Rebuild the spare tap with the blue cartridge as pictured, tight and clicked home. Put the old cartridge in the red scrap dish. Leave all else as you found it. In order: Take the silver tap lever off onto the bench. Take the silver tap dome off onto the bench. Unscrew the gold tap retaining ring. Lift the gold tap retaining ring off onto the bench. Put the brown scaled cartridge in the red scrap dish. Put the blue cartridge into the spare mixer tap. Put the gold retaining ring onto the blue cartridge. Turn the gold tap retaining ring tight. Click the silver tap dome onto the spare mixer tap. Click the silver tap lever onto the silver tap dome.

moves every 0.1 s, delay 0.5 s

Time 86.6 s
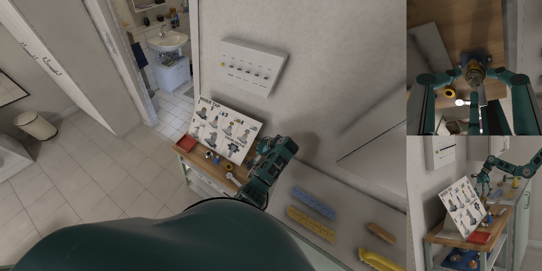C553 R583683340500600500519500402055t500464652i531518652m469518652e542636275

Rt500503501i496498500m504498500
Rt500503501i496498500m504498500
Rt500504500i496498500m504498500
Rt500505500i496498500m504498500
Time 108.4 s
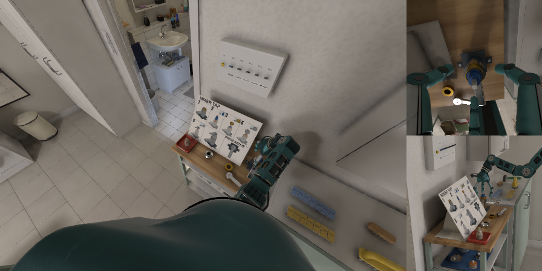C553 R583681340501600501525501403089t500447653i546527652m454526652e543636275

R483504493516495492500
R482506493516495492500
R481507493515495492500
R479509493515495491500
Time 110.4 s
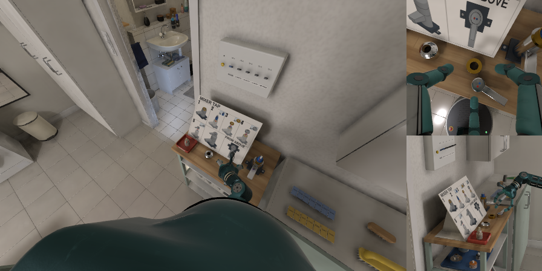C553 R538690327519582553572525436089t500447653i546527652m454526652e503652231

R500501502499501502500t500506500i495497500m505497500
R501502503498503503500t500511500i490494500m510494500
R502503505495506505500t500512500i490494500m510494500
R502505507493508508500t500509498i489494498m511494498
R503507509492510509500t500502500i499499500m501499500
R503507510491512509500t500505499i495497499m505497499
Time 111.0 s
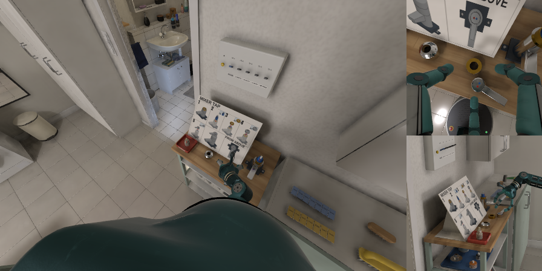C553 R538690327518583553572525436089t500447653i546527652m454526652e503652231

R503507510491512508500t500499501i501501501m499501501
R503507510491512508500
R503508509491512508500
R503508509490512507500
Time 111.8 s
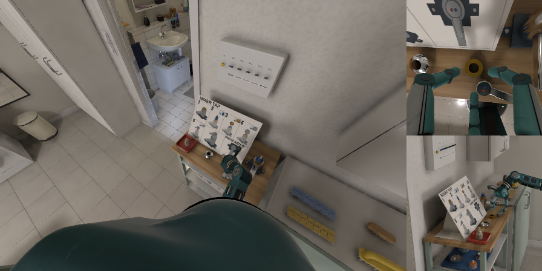C553 R540696333510595529545522414063t500460653i534520652m466520652e510653242

R502508506491511504500
R501508504493509503500
R500512501496505501500
R500515500
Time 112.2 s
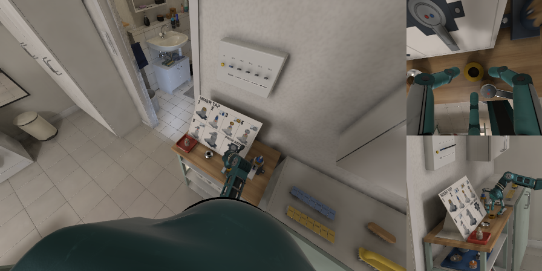C553 R541700337505599513526512404064t500460653i535520653m466520652e514651252

R500511499500500500500
hold
hold
R500500500
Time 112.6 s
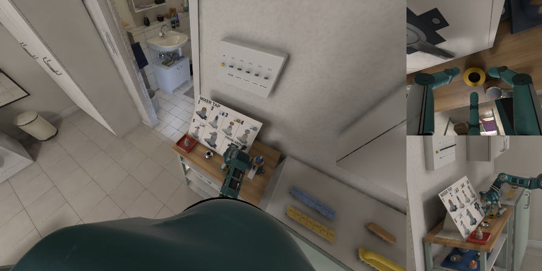C553 R542704339500600501511501401064t500460653i535520653m466520652e517649260

hold
hold
hold
Rt500506500i496497500m504498500
hold
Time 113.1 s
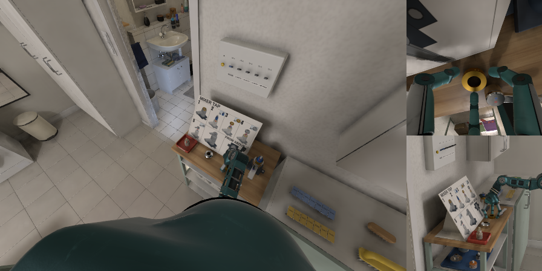C553 R542707338500600500511500401064t500460653i535520653m466520652e517649260

Rt500506500i496497500m504498500
Rt500506500i496497500m504498500
Rt500506500i496497500m504498500
Rt500506500i496497500m504498500
Rt500500499i496497500m504498500
Rt500501500i499499500m501500500
Rt500515495i483490493m516491494
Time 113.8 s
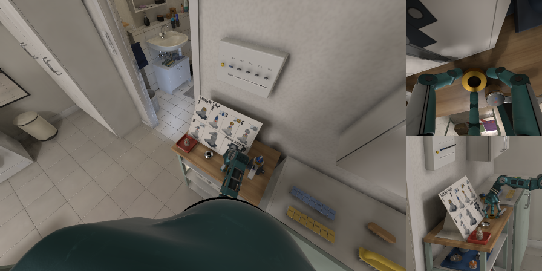C553 R542707338500600500511500401054t500465653i531518652m469518652e517649260

Rt500528488i469482482m531482483
Rt500535480i459476470m541476471
Rm540477471
R500496500t500533481
R500490500t500532482
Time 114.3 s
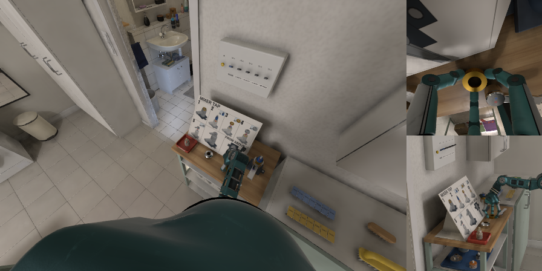C553 R542707338500600500511500401046t500470653i527516653m473516653e517649260

R500485500500497500500
R500481500500492500500
R501476500500487500500
R503472500500484500500
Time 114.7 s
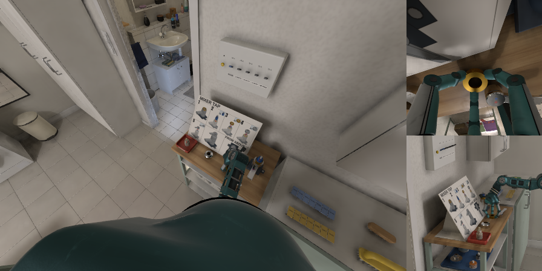C553 R542707338500600500511500401040t500474652i526515652m474515652e517649260

R508469501500482500500
R513467501499481500500
R520468501499482501500
R528470501499482501500
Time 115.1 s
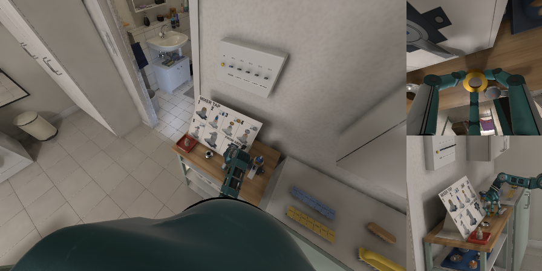C553 R542702338500600500516500401040t500474652i526515652m474515652e518649261

R536475501499482500500
R541480502500482500500
R543483502500482500500
R543484502499482500500
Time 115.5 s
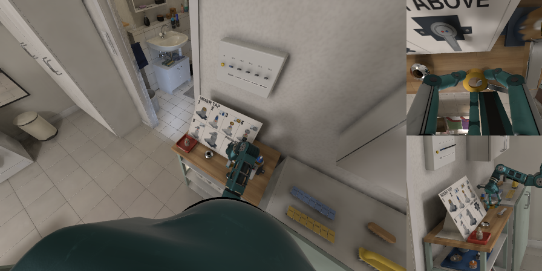C553 R545688339501600501541500409040t500474652i526515652m474515652e522647265

R541487501499483500500
R539490501500484500500
R531494501500486500500
R519500501500491500500
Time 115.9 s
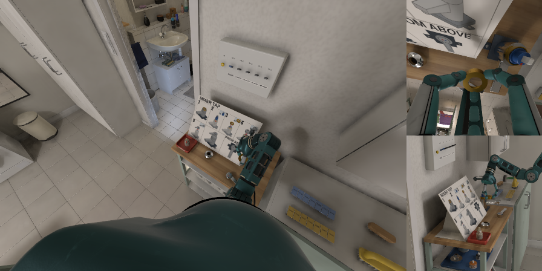C553 R560677339500600500565500424040t500474652i526515652m474515652e534640274

R509503500500495500500
R503502500
hold
hold
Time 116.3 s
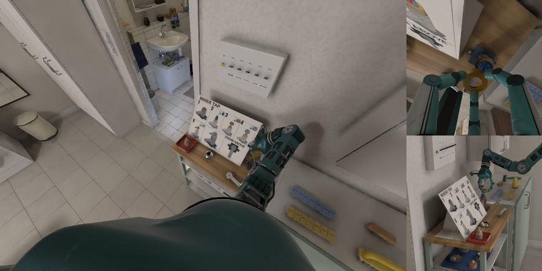C553 R578672340500600500582500443040t500474652i526515652m474515652e548628282

R498501501
R497504501i459478471m540478471
R498509501500501500500i459478471m540478471
R499514501500502500500i459478471m540478471
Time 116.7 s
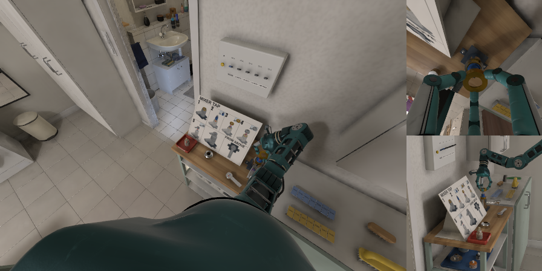C553 R583672340499600500587501451040t500474652i526515652m474515652e553623284

R500520500500503499500i459478471m540478471
R500524500500504499500t500531483i459478471m540478471
R500520500i459478471m540478471
R500513500i459478471m540478471
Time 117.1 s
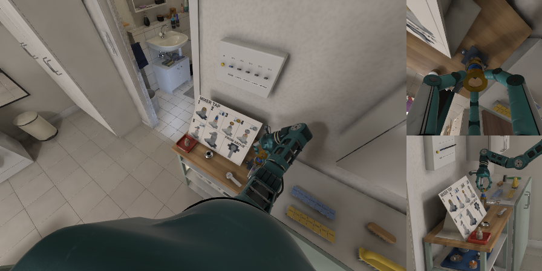C553 R583673340500600500587500451040t500474652i526515652m474515652e552624285

R500506500i459478471m540479471
Ri459478471m540479471
Ri459478471m540479471
Ri459478471m540479471
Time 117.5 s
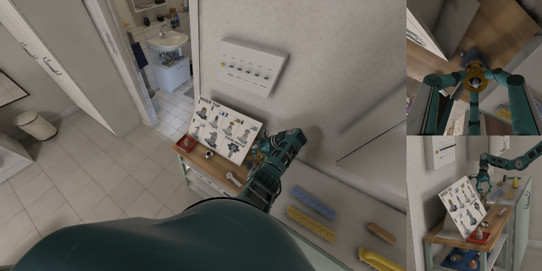C553 R582682340500600500585500447040t500474652i526515652m474515652e552625284

R500501500500502501500i459478471m541479471
R501501500500508501500i459478471m541479471
R501501499500516500500i459478471m541479471
R502501499500529499500i459478471m541479471
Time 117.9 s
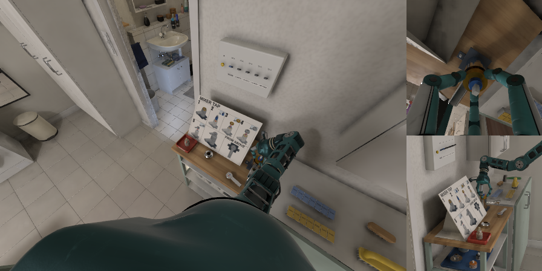C553 R583685341500600500585500447040t500474652i526515652m474515652e551625284

R501501499500540500500i459478471m540479471
R501501499500544500500i459479471m541479471
R501501499500545500500i459478471m540479471
R500501499500546500500i459478471m541479471
R500501498500546500500i459479471m541479471
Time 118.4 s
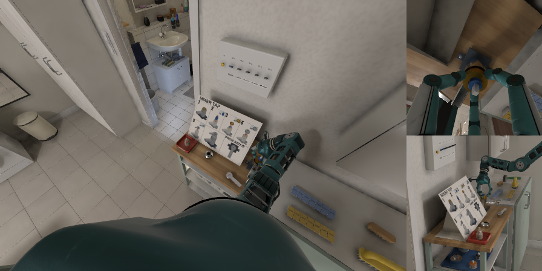C553 R583685340500600500578500437040t500474652i526515652m474515652e550627282

R500501498500546499500i459479471m541479471
R500501499500542499500i459479471m541479471
R499500499500526500500i459479471m541479471
R499500499500510500500i459479471m541479471
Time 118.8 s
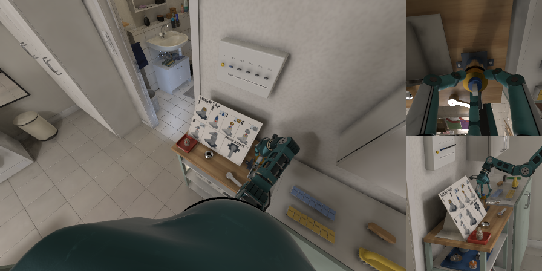C553 R583685340500600500526500404040t500474652i526515652m474515652e543636275

Ri459479471m541479471
Ri459479471m541479471
Rt500525489i467483481m533484481
Rt500509497i488494496m512494496
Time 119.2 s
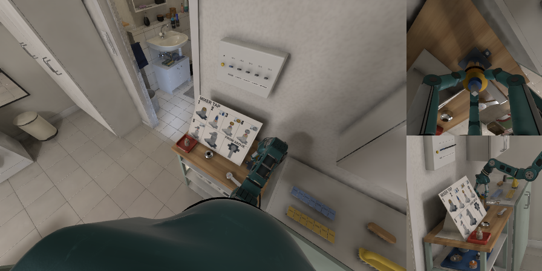C553 R583685340500600500462500408040t500474652i526515652m475515652e536640273

Rt500499500i500500501m500500501
R499500499499499500500i501500500m499500500
R499500499499498500500t500499499i501501499m499501499
R500500500500492500500t500499499i501501499m499501499
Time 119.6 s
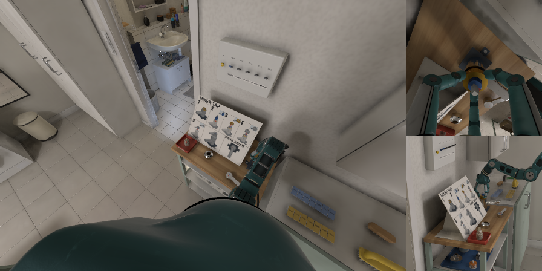C553 R583685340500600501454501411040t500473652i526515652m474515652e535640273

R500499500500484500500t500495500i504502500m495503500
R500499499500471500500t500493500i505503500
R500499499500460500500i503502500
R501499501501455501500m499501500
R501500501500453501500
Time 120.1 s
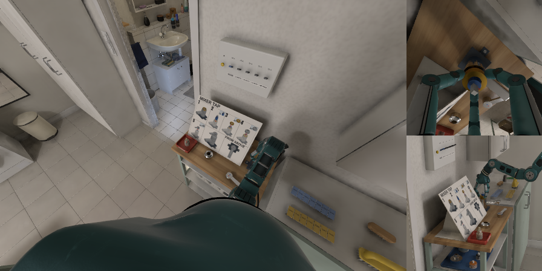C553 R583685340500600500455500411046t500470652i528516652m473516652e535640273

R501500500500453500500
R501500500500453500500
R501499500500454501500t500501501
R500499501500457501500
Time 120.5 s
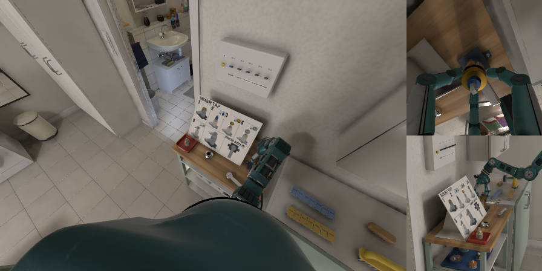C553 R583685340501600499494499400057t500463652i532518652m468518652e539639274

R500499501501474501500
R500500501500491500500
R500500500
R500499500500500500500
